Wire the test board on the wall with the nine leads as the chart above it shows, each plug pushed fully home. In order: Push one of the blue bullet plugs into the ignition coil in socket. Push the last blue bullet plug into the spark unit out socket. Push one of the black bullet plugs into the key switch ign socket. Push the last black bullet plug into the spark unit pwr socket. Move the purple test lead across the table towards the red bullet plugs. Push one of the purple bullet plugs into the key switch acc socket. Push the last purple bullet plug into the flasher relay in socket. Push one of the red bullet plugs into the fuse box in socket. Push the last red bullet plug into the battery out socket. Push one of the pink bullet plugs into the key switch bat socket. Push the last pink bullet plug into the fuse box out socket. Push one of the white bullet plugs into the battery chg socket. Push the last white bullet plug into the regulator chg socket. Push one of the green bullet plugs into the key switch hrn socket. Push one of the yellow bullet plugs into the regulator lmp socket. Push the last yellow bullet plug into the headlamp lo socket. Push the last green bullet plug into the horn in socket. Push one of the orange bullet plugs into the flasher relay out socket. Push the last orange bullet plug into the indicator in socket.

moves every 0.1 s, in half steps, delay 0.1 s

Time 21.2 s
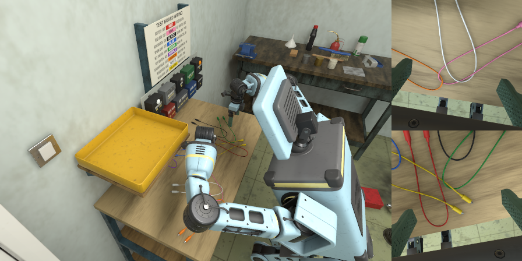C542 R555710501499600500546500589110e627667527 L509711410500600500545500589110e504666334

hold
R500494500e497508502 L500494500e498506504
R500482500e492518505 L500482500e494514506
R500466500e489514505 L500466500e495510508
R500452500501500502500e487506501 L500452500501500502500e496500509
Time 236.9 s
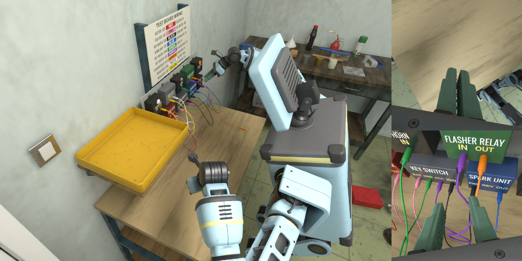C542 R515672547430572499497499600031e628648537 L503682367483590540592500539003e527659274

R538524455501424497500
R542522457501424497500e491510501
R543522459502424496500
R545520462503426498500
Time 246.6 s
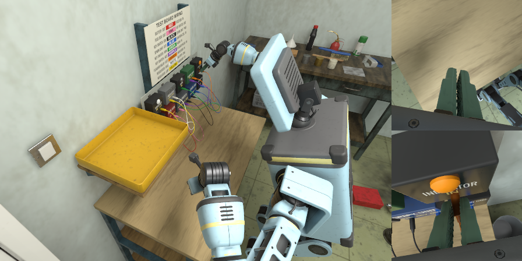C542 R510677586445580526543501590010e604643531 L504681367482590541592500539003e527659274

R495500508504500502500
R499500506501502502500
R499500503501502502500
hold
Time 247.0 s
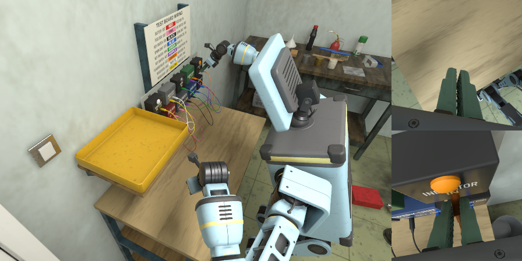C542 R510677586445580526543501590010e605643532 L503682367482590540592500539003e527659274

R498500504
Re499494498
hold
hold
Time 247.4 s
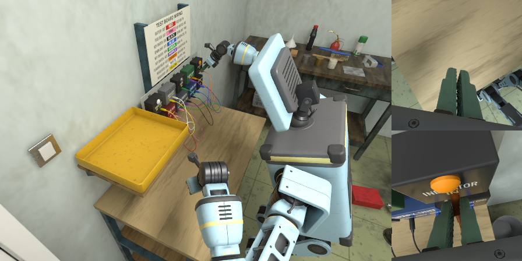C542 R510677586445579526543500590010e605642531 L503682367482590541592500539003e527658274

R499500503500500500512
hold
R499500503
hold
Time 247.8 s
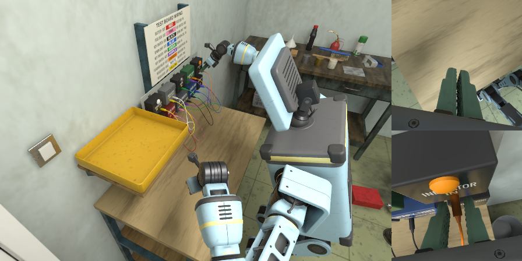C542 R510677586445580526543501590022e605642531 L503682367483590540592500539003e527658274

R503496498
R520486490
R542472480
R571468467
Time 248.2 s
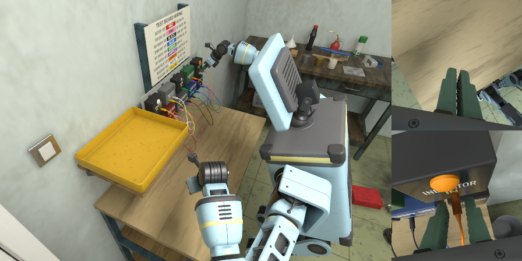C542 R512675585445579526543500590022e611640533 L502682367483590540592500539003e527658274

R593472456500500500540e618492518
R606484447498500501540e630512515
R613496443497500499540e625538511
R616504443499498498528e619558505
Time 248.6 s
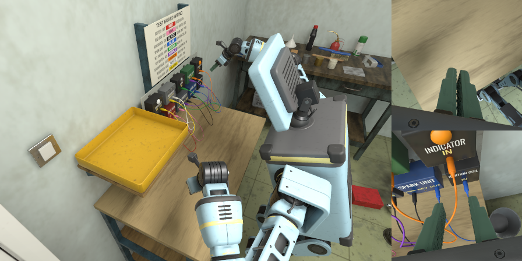C542 R532670575445579527544500590045e638643536 L503682367483590541592500539003e527659274

R616510443e611566496
R612510445e601562488
R606510447
R586506457
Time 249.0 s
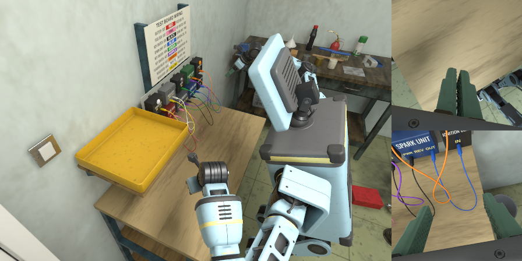C542 R556671564445579527543500590066e660656533 L503682367483590540592500539003e527659274

R565508468
R537506484
R513502494
hold
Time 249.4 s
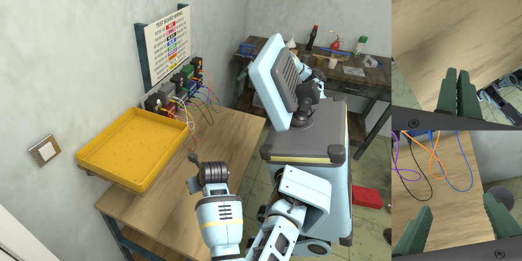C542 R568672558445579527543500590066e667662531 L503682367482590540592500539003e527659274

hold
L500500500500500500540
L500500500500500500540
L500500500500500500540
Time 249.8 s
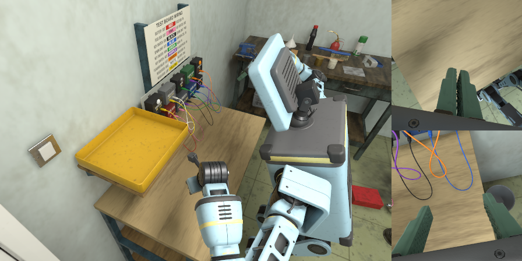C542 R568672558445579526543500590066e667662531 L503682367482590540592500539012e527659274

L500500500500500500540
L500500500500500500532
hold
hold
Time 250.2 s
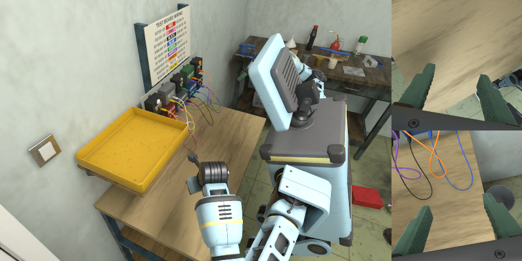C542 R568672558445579526543500590066e667662531 L503682367483590540592500539065e527659274

hold
hold
hold
hold
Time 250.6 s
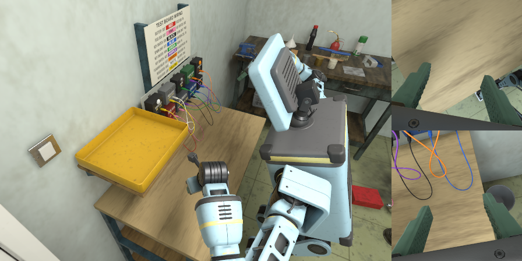C542 R568672558445579526543500590066e667662531 L503682367482590540592500539065e527659274

hold
hold
hold
hold
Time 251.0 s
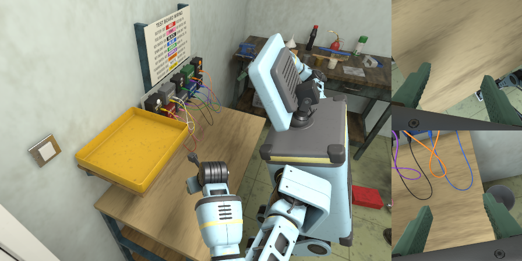C542 R568672558445579526543500590066e667662531 L503682367482590540592500539065e527659274

done
